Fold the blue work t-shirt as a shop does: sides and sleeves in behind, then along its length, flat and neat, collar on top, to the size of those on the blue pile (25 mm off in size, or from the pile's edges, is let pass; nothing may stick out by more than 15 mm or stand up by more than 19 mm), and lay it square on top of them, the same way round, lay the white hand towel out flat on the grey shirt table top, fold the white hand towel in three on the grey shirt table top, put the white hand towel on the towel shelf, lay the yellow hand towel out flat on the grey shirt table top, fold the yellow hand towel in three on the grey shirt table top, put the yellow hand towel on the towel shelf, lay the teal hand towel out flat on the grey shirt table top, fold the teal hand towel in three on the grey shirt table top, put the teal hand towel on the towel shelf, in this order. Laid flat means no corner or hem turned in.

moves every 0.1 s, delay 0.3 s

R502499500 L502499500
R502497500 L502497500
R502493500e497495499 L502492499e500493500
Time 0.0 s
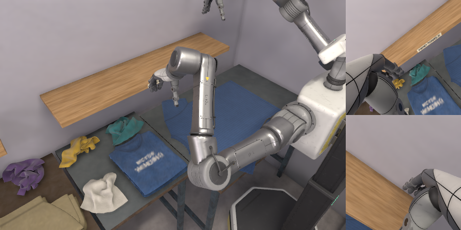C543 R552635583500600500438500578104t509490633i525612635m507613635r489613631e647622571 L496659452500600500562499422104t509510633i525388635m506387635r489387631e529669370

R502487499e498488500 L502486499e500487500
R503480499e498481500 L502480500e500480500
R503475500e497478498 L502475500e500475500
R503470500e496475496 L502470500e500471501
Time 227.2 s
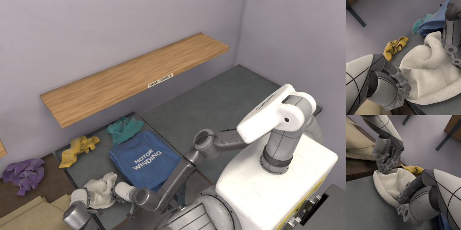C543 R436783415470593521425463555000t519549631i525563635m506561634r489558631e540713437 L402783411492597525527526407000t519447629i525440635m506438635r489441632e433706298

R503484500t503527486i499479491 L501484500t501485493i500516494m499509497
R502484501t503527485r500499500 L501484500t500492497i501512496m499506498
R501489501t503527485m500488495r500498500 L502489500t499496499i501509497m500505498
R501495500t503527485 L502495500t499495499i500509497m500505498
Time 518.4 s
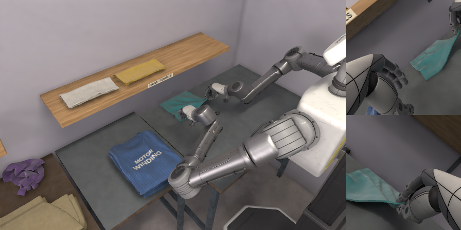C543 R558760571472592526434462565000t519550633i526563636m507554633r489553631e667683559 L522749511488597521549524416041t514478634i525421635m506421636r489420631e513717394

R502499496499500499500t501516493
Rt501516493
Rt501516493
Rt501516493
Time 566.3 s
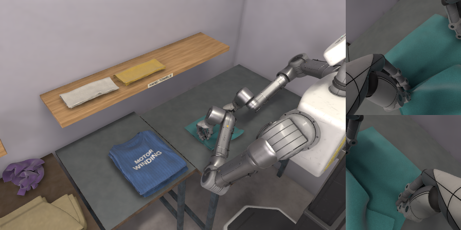C543 R584780537517597482433525570000t519553632i525561636m506553634r489555631e673692556 L550780508514597480554476419000t518456633i525441635m506440634r488444632e547741410

R500493500501500501500t498488502i499500499m501508501r500507500 L502489496502500502500t502481492
R501492500501500501500t498491502i499498499m500504501r500503500 L503484494503500502500t502481492
R501491499502500501500t498490502i500502500m500506502r500504500 L504481492503500502500t502481492
R501490499502500502500t499496501i500502500m500503501 L505481492503500503500t502481492
R501490499502500502500t499494500i500505500m500506500r500505500 L506482491504500503500t502481492
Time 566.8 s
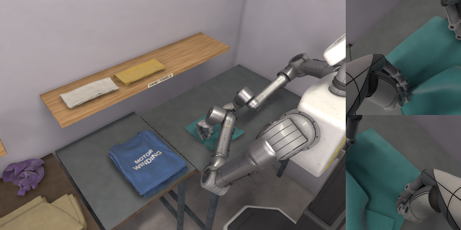C543 R584778537516597482433524570000t518546633i525560635m507558634r489560631e674691556 L550777508513598482554478419000t518456633i525441635m506440634r488444632e546741409

R501491498502499502500t500499500i500501500m500501500r500501500 L508482489505500503500t502481492
R502491496502499502500t499497500i500503500m500503500r500503500 L510483487505500503500t502481492
R502491494502499503500t500499500i500501500m500501500r500501500e502496501 L511486485505500504500t502481492
R502491493503499503500t499495500i500505500m500505500r500505500e502497501 L512489484505500504500t502481492
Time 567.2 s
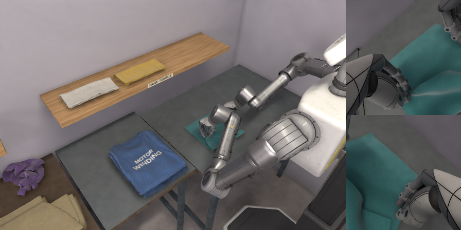C543 R585775537514598485432520571009t516538634i525563635m506563635r489564631e675691557 L552770505509599488555485418000t518455633i525441635m506440634r488444632e547742405

R503492492503499502500t500499500i500501500m500501500r500501500 L512492483505500503500t502481492
R504493491502498502500t499497500i500503500m500503500r500503500 L512493484504500503500t502481492e503503485
R504493491502499502500t500499500i500501500m500501500r500501500 L512495484504500503500t502482492e502502485
R504495492502499502500t499496500i500505500m500504500r500504500 L509496487503500502500t502482492
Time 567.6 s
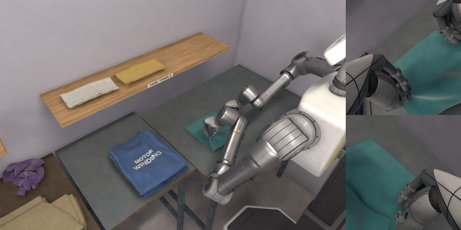C543 R585771535510599489430515570015t516535634i525566635m506566636r489567631e677690557 L557764499504600496556494417000t518455633i525441635m506440634r488444632e549744399

R503497495t499493500i500507500m500507500r500507500 L506498491502500501500t502482492
Rt498490500i500510500m500509500r500509500 L503498496t502482493
R501499499t498490500i500510500m500510500r500510500 L501499498t502482493
Ri500506500 Lt502482493
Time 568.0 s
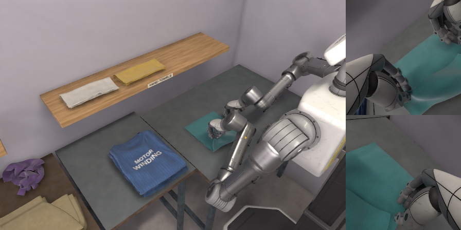C543 R587769532508599492429511569022t515532634i525570635m506570636r489570631e679690557 L560762494500600501556501417000t518455633i525441635m506440634r488444632e550745393

Lt502481492r500501500
Lt502481492
R500499498 Lt502481492
R499499496500499501500 Lt502481492
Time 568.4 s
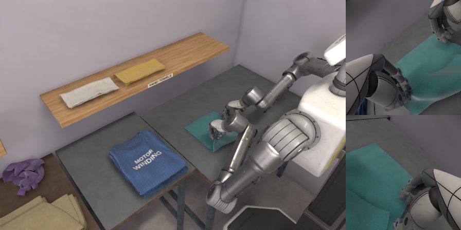C543 R587769532508599492429511569043t514521634i525580635m506581636r489581631e679690557 L561762494500600501556501417000t518455633i525441635m506440635r488444632e551745393

R497500492501497501500t500501500i500499500m500499500r500499500 Lt502481492
R496504487501495501500 Lt502481492
R495507483501493501500m500498500r500498500 Lt502481492
R494509483501493502500m500499500 Lt502481492
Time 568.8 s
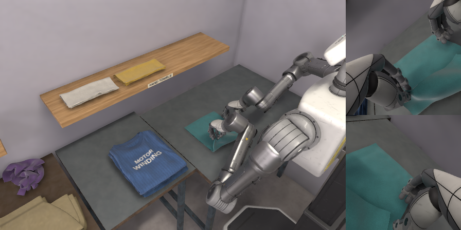C543 R586769531507599492427510568044t514521634i525580635m506581636r489581631e679691557 L561762494500600501556501417000t518455633i525440635m506440635r488445632e550745393

R494510484502492502500t500501500i500499500m500499500 Lt502481492
R496511487502492502500 Lt502481492
R497512489501492503500t500501500m500499500r500499500 Lt502481492
R499514492501493503500e500507497 Lt502481492
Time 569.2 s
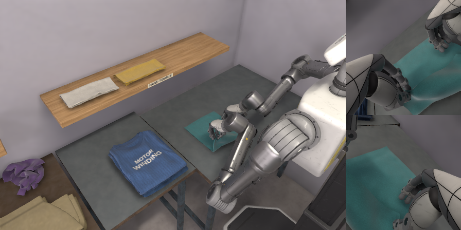C543 R584773525506600495421508560041t514522634i525579635m506579635r489580631e676695555 L561762493500600501556501417000t518455633i525440635m506440635r488445632e550745393

R500515494501493502500 Lt502481492
R499513497501494502500 Lt502481492
R500510499 Lt502481492
R500505500 Lt502481492
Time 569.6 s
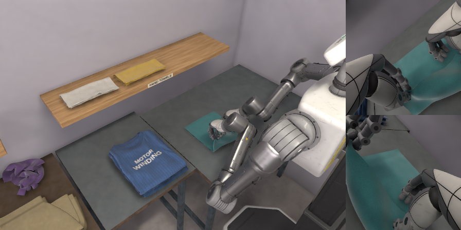C543 R583779522503600497414504552040t514523634i525579635m506578635r489579631e676698553 L561762493500600501556501417000t518455633i525440635m506440635r488445632e550745393

R501502499500499500500 Lt502481492
Lt502481492
R500499499t500501500 Lt502481492
Rt500502500i500499500m500498500r500499500 Lt502481492
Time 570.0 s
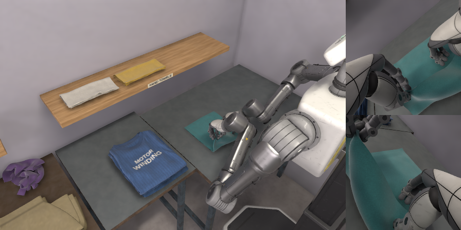C543 R583782522502600498413503549040t514523634i525579635m506578635r489579631e677700553 L561762494500600501556501417000t518455633i525440635m506440635r488445632e550745393

R501499499501500501500t500504499m500499500r500496500 Lt502481492
R502499498t501511498i500495499m500497499r500494500 Lt502481492
R503499498501500501500t501518496i499491499m500495499 Lt502481492
R503499498t500498500i500501500m500499500r500500501 Lt502481492
R503500498t499495502i500500501m500498501r500499500 Lt502481492
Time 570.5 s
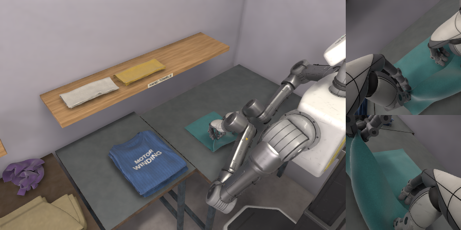C543 R583782522502600498412502548033t515527634i525576635m506576635r489575631e677700552 L561762494500600501556501417000t518455633i525440635m506440635r488445632e550745393

R502500498t499496501m500500501r500497500 Lt502481492
R503499498t500509498i500493499m500497499r500496500 Lt502481492
R503499498t502519495i499489497m500494498r500496500 Lt502481492
R503499498t502520494i499488497m500494498 Lt502481492
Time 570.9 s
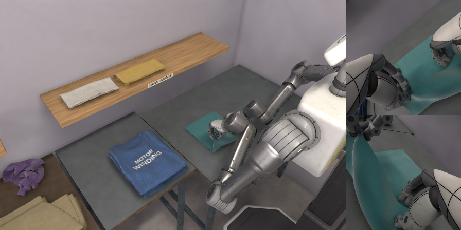C543 R584782521501600499412502548027t515530634i525574635m506573636r489572631e678701552 L561762494500600501556501417000t518455633i525440635m506440635r488445632e550745393

R503500498t501514496m500495499r500498500 Lt502481492
R503500498499501499500t500508497i500494498m500496499r500497500 Lt502481492
R503499498t500508497i499493498m500496499r500497500 Lt502481492
R502499498t500509497r500497500 Lt502481492
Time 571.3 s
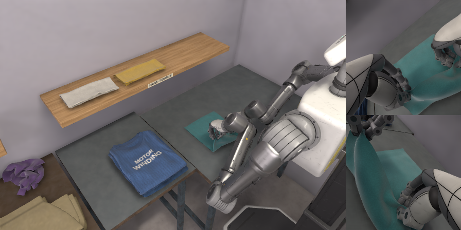C543 R585782520501600499412502548004t518546630i524564633m506567634r489568631e679701552 L561762494500600501556501417000t518455633i525440635m506440635r488445632e550745393

R502500498t500509497i499492498m500497500r500498500 Lt502481492
R503500497500499499500t500509497m500497500r500498500 Lt502481492
R503500497t500510496i499490497m500496499r500498500 Lt502481492
R502500497t500511496m500495499r500498500 Lt502481492
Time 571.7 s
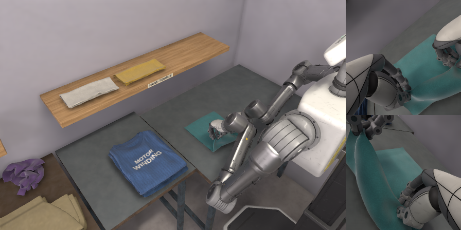C543 R586782520502600498413503549003t518547630i524565634m506566634r489565631e680701552 L561762494500600501556501417000t518455633i525440635m506440635r488445632e550745393

R502500497t500511496 Lt502481492
Rt500511496i499489497r500499500 Lt502481492
R501499498t500512495r500499500 Lt502481492
R501496499t500512495m500495498r500498500 Lt502481492
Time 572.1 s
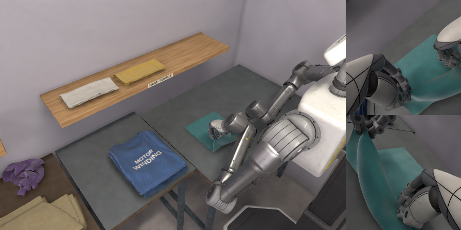C543 R587782519503600498413504548002t518547631i524565634m507564634r489562631e680701552 L561762494500600501556501417000t518455633i525440635m506440635r488445632e550745393

R502493499t500513495i499488496 Lt502481492
R502490500t501513495 Lt502481492
R501488500t501513495e498490505 Lt502481492
R501491499t501513495m499495498r500499500 Lt502481492
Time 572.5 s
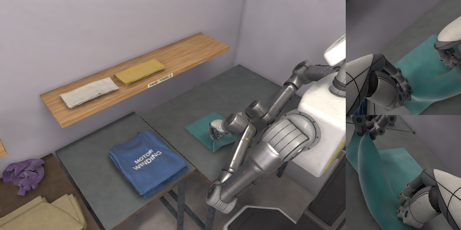C543 R587781519503600498413504548002t518546631i524564635m507564634r489561631e680700552 L561762494500600501556501417000t518455633i525440635m506440635r488445632e550745393

Rt501513495 Lt502481492
R500499499t501513495m500494498 Lt502481492
Rt501513495 Lt502481492
Rt501514495i498487496 Lt502481492
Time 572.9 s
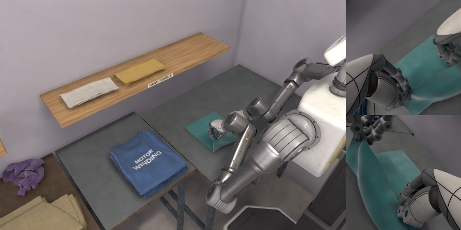C543 R588777519503600498413504548002t518547631i525564635m506564635r489560631e680698554 L561762494500600501556501417000t518455633i525440635m506440635r488445632e550745393

Rt501514495 Lt502481492
R501498499500501500500t501514494r500499500 Lt502481492
R502496500500502500500t501515494i498486495m499493498 Lt502481492
R504493500500504500500t501515494r500499500 Lt502481492
R506490500500506501500t501515493 Lt502481492
R508489500501508501500t501516493m500493497r500499500 Lt502481492
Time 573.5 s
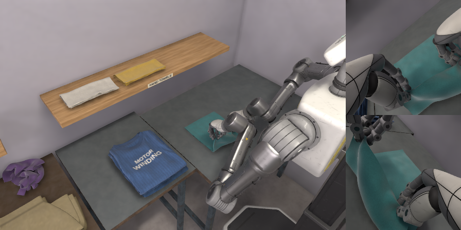C543 R588777519503600497413504549001t518547632i524564636m507564635r489559631e680697554 L561762494500600501556501417000t518455633i525440635m506440635r488445632e550745393

R507489500501508501500t501516493 Lt502481492
R506489500501508500500t501516494 Lt502481492
R506489500501508500500t501516493 Lt502481492
R507489499501508500500t501516493i498485495 Lt502481492
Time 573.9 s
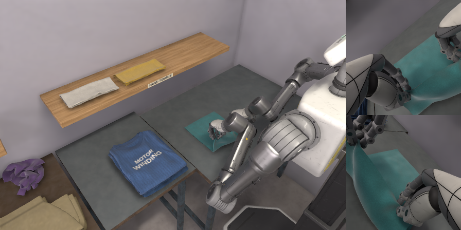C543 R590773520501600498418503557001t518546632i524564636m506563636r489558631e683698553 L561762494500600501556501417000t518455633i525440635m506440635r488445632e550745393

R506490499501508501500t501516493r500499500 Lt502481492
R505492500501507501500t501516493 Lt502481492
R504494500501505500500t501517493 Lt502481492
R502496500500503500500t501517493m500493497 Lt502481492
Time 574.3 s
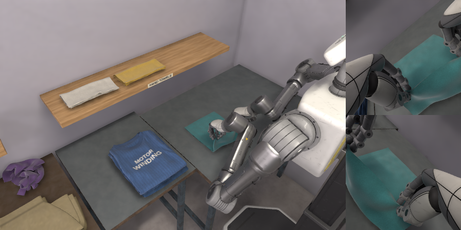C543 R592769520501600498425502566001t518546632i524564636m507563636r489558631e684699553 L561762494500600501556501417000t518455633i525440635m506440635r488445632e550745393

R501498499500502500500t501517493e497497501 Lt502481492
Rt501517493 Lt502481492
Rt501517493 Lt502481492
R500499499t501517493 Lt502481492
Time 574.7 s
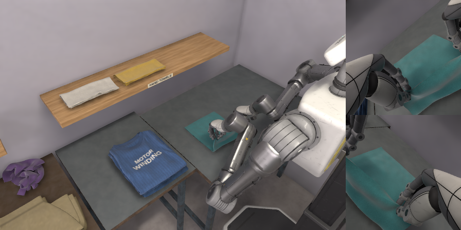C543 R594767521500600499429501571001t518546632i524564636m507563636r489557631e685699553 L561762494500600501556501417000t518455633i525440635m506440635r488445632e550745393

Rt501517493 Lt502481492
Rt501517493 Lt502481492
R499499501500500499500t501517493m499492497 L499500501t502481492
R497499503499500499500t501517493 L497500503499500499500t502481492
R495499505498500498500t501517492i498485494 L494501506497500498500t502481492
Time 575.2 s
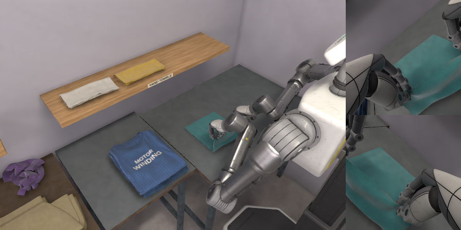C543 R594767520500600499430501571001t518546633i524564636m507563636r489557631e684699553 L561762494500600501556501417000t518455633i525440635m506440635r488445632e551745393

R495500507498501498500t501517492 L491502509496500498500t502481492
R494501509497501497500t501517492 L490504511496500497500t502481492
R493502509497501497500t501517493 L490505511496500497500t502481492
R492502509497501497500t501518493 L490506511495500497500t502481492
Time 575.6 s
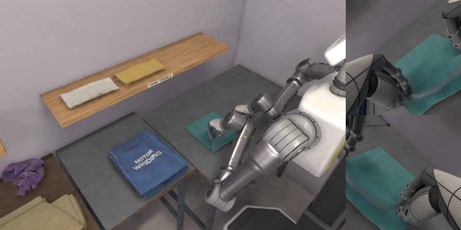C543 R592767523502600497430504571001t518546632i525564636m507562636r489557631e683697554 L559763496502600498556497417000t518455633i525440635m506440635r488445632e549744396

R493503508497501497500t501518493 L491507510495500497500t502481492
R493503507497501497500t501518493 L491507509496500497500t502481492
R493503507497500497500t501518492r500499500 L492508508497500497500t502481492
R494504506497500497500t501518492 L492509508497500498500t502481492
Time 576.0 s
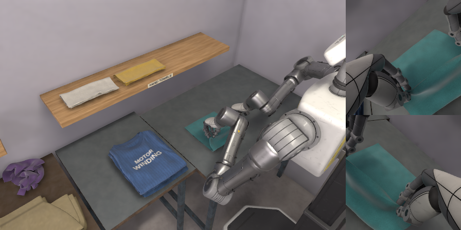C543 R589769526507599492431511572001t518546633i525564636m507562636r489557631e680695555 L555766501506599490555488418000t518455633i525441635m506440635r488445632e548742403

R495507506498501498500t501518492 L493511508497500498500t502481492m500506498
R495508506498501498500t501518492e491498501 L494512507497500498500t502481492
R495509506497501497500t501518492 L495513507498500498500t502481492
R495509505497501497500t501518492 L496514506498500498500t502481492
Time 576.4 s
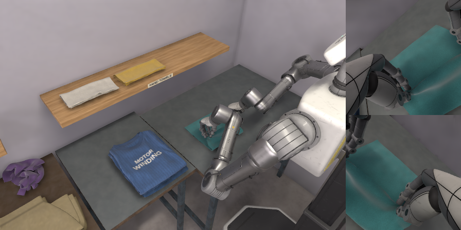C543 R587771529511599487432517572001t518546633i525564636m507562636r489556631e677694555 L552770504510598485555482418000t518455633i525441635m506440634r488445632e546741407

R497509503498500498500t501518492 L496514504498500498500t502481492
R498508502498500498500t501518492 L497512503t502481492
R499507501t501518492 L499510501499500499500t502481492
R499505500499500499500t501518492 L500507500t502481492
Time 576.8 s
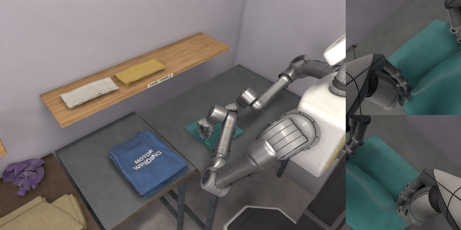C543 R585775532515598483434522571001t518546633i525564636m507562636r489556631e674694555 L550776507513597481554477419000t518455633i525441635m506440635r488445632e546741409

Rt501518492 L500504500t502481492
R500500499t501518492 Lt502481492
Rt501518492 Lt502481492
Rt501518492 Lt502481492
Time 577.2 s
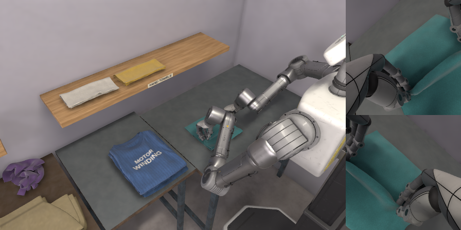C543 R585778532516597481434525571001t518546633i525564636m507562636r489556631e673694555 L549780508514597480554476419000t518455633i525441635m506440635r488445632e547741410

Rt501518492 Lt502481492
R499498500t501518492 L500498498t502481492
R498495502t501518492 L500494498t502481492e496497502
R497494504t501518492 L500492498t502481492e495497503
R496496505t501518492 L500495499t502481492
R496499505t501518492 Lt502481492
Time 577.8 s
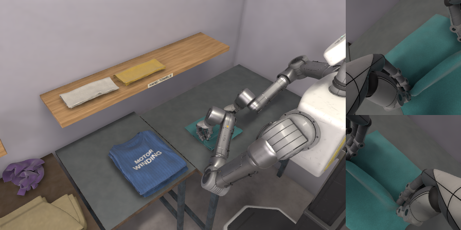C543 R584777532516597482434525571001t518546633i525564636m507562636r489556631e673694555 L549780508514597480554476419000t518455633i525441635m506440635r488445632e546741410

R496500504t501518492 Lt502481492
R497501502501500501500t501516493i498486495r500501500 L499500500501500501500t501483493i497511496
R498501501503500503500t500507497i499491497m500496498r500504500 L499499500503500502500t500491497i498505498m500502499r500496500
R499500500505500505500t499496501i500497499m500500499r500507500 L499499500505500504500t499502500i499499500m500498500r500493500
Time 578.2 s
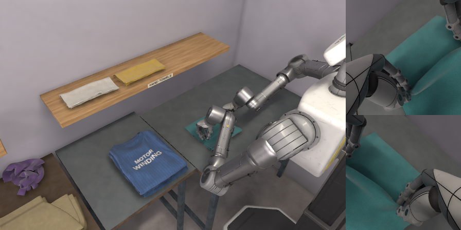C543 R583777535516597482434525571001t518546633i525564636m507562636r489556631e672693556 L549778507514597480554476419000t518455633i525441635m506440635r488445632e546740410

R500499500506500505500t498489501i500503499m500505499r500509500 L499498501507500505500t498510501i500493500m500493501r500489500
R500500500506500505500t498491501i500501499m500502499r500505500 L499498501507500505500t499507501i500497500m500497501r500495500
R499500500506500506500t498491501i500505500m500504500r500505500e503506497 L498498501507499504500t499508500i501495500m500495500r500495500
R499499500506500506500t499497500i500502500 L498499500506499504500t500503500i500498500m500498500
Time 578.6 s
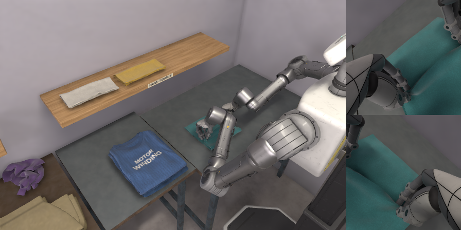C543 R581777536512598486433518572004t517543633i525563635m507563636r489561631e674696555 L549778508510598485555482418002t517457634i524439635m506439635r488440631e546741407

R499499501506500506500t499496500i500505500m500505500r500505500 L499499500506500504500t499505500i500495500m500495500r500494500
R499499500505500505500t500498500i500503500m500503500r500503500 L500498500507500505500t500502500i500498500m500498500r501497500
R499498500505500505500t499495500i500505500m500505500r500505500 L500498500507500505500t499504500i500495500m500495500r501495500
R499498500505500505500t500497500m500503500r500503500 L500498501506500504500t500502500i500498500m500498500r500498500
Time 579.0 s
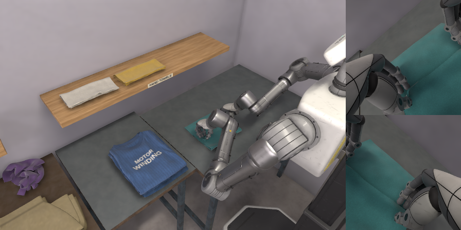C543 R581777537504600495432507573018t516534634i525567635m507567635r489568631e676698553 L548778509504600494556493418016t516466634i525434635m506433635r488433631e547742404

R498499501t499495500i500505500m500505500r500505500 L499498501t499505500i500495500m500495500r500495500
Rt499493500i500507500m500507500r500507500 L499498501t499507500i500493500m500493500r500493500
Rt499493500i500506500r500507500 L499499501t499508500i500492500m500492500r500492500
Rm500504500 Lr500495500
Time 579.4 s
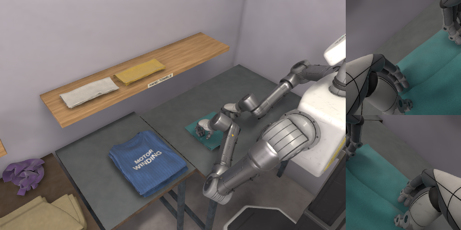C543 R580777537498600501432497573027t515529634i525572635m507572635r489573631e678701552 L547777510498600503556503417024t515469634i525429635m506429635r489428631e548743401

R500499499
hold
hold
R500499500 L498499499
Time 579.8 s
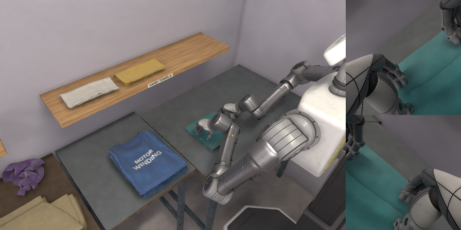C543 R579777538497600502432497573041t514522634i525579635m507580635r489580631e677701552 L547777511498600503556503417041t514478634i525421635m506420635r489420631e548743402

R499498502 L496500499
R498498504500501500500 L493501498501500501500
R497498505 L491503498502500502500
R496498507500501500500 L488504499503500502500
R494497510500501500500 L487504502503500502500
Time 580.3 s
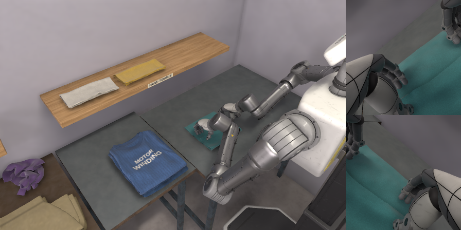C543 R579777538497600502432497573042t514522634i525579635m507580635r489580631e677700552 L546777511498600503556504417042t514478634i525420635m506420635r489420631e548743401

R493498512 L487503505502500501500
R492499512e492494503 L487502509
R491499512 L488501511e491494511
R490499513 L488501512
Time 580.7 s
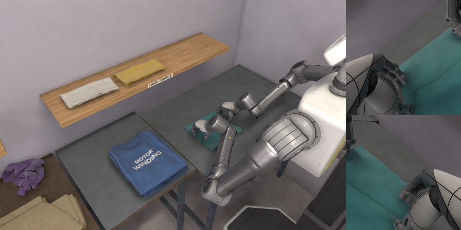C543 R577776542497600501433497574042t514522634i525579635m507580635r489580631e676699553 L541779512495600506556508418042t514478634i525420635m506420635r489420631e546742400

R490499512 L489499512
R490500512 L492498512499500499500
R491500511500500500500 L494496514
R491500510 L495495516499500499500
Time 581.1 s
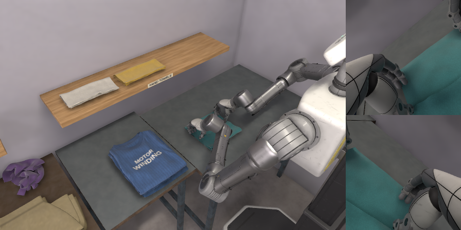C543 R573776548498600501433497574042t514522634i525579635m507580635r489580631e673697554 L535780517496600507556508418042t514478634i525420635m506420635r489420631e543740404

R491501510 L495495516499500499500
R490501510500500500500 L494496515498500499500
R491501510499500499500 L494497515498500499500
R492501511e489496501 L495498515499500499500
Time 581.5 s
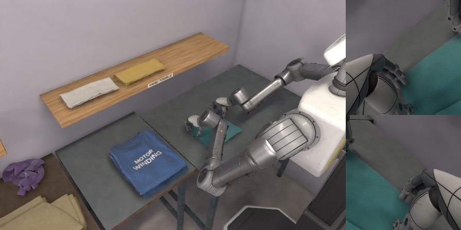C543 R569777553498600501433498574042t514522634i525579635m507580635r489580631e670697553 L533779523497600505556506417042t514478634i525420635m506420635r489420631e542738411

R492503510e489497500 L494499515499500499500
R492504509500501499500 L493502513498500499500
R493504507 L493503512
R495503506499500499500 L495504510499500499500
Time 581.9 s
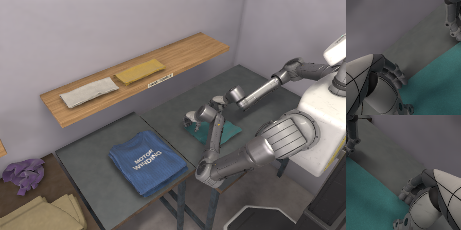C543 R565778557499600500433500574042t514522634i525579635m507580635r489580631e666696554 L531778529499600502556503417042t514478634i525420635m506420635r489420631e541735419

R498502505 L497502506
R499502503 L498501503
R500504501 L499503501
R500506499 L499505500
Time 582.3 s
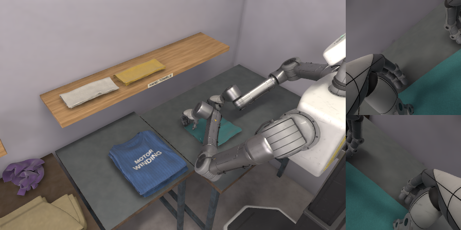C543 R563780561501600498433502574042t514522634i525579635m507580635r489580631e663696553 L528780534500600499556499417042t514478634i525420635m506420635r489420631e541733424

R500506499 L499506499
R500505499 L500505499
R501503500 L500504499
Rt500501500
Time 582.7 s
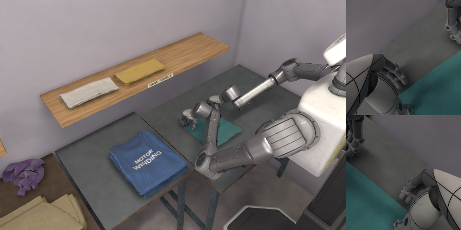C543 R562782561501600498433502574042t514522634i525579635m507580635r489580631e662697552 L527782535500600500556499417042t514478634i525420635m506420635r489420631e541733425

hold
hold
R501502499501500501500t500502500m500499500r500498500 L500503499t500498500i500501500m500502500r500502500
R501502498502500502500t501504500i500497500m500496500r500496500 L501503498500500500500t500497500m500501500r500504500
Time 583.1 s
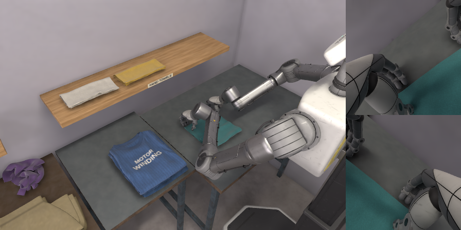C543 R562783561500600498433502574042t514522634i525579635m507580635r489580631e662698552 L527783535500600500556500417042t514478634i525420635m506420635r489420631e542733425

R502502498r500496500 Lt501490498i500504499m500502499r500505500
R502502498t501504500i500497500m500496500r500496500 L502503498t500498500i500502500m500503500r500502500
R502503498t501504500i500497500m500497500 L502503498t500501500i500503500m500504500r500502500
R502503498t501504500i500497500m500496500r500497500 L502503497i500503501m500504501r500503500
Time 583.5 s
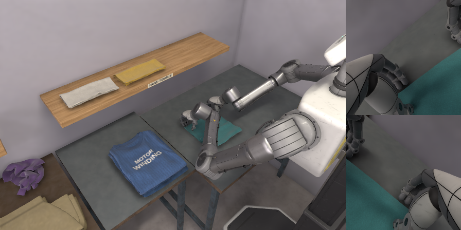C543 R563783561499600500433500574038t514523634i525577635m507576635r489577631e663699552 L527783535501600499556499417038t514477634i525422635m506422635r489423631e542733425

R502502497i500497500 L503504497i500503500m500504500
R502502497t501504500i500497500m500497500r500496500 L503504497i500504500m500505500r500504500
R502502497500500500500t501504500i500497500 L503503497t500498500i500502499m500501499r500505500e498499499
R502502497i500497500m500497500r500496500 L503503496500500499500t500490499i499506499m500503499e498499499
